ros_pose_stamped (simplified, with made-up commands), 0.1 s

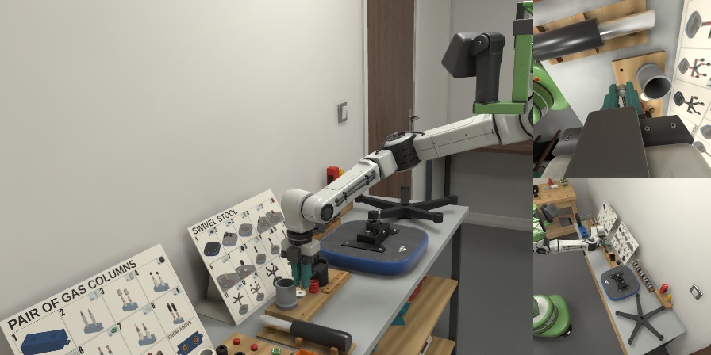R 873 249 114, 1 0 -100, 100 -2 1, 17. Base. Camera 291 1295 729, 52 -81 -25, -85 -53 -6
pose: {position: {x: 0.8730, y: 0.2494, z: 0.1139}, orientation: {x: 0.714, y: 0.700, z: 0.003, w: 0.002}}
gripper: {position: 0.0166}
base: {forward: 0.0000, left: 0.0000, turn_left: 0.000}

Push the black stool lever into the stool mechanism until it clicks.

pose: {position: {x: 0.8716, y: 0.2274, z: 0.1545}, orientation: {x: 0.747, y: 0.665, z: 0.001, w: -0.002}}
gripper: {position: 0.0003}
base: {forward: 0.0000, left: 0.0001, turn_left: 0.000}
